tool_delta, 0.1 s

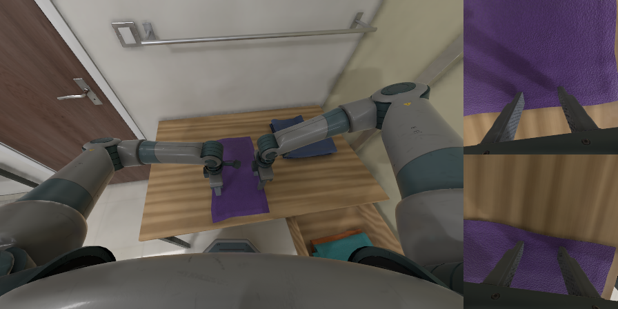R 126 672 324, 0 100 0, 14 0 -99, 62. L -65 673 296, 0 100 0, 14 0 -99, 62. Base. Head 0 54. Camera 1481, 0 82 58, 100 0 0

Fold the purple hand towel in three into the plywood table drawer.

R500500512500500500500 L500501512500500500500 B500500500 E500500
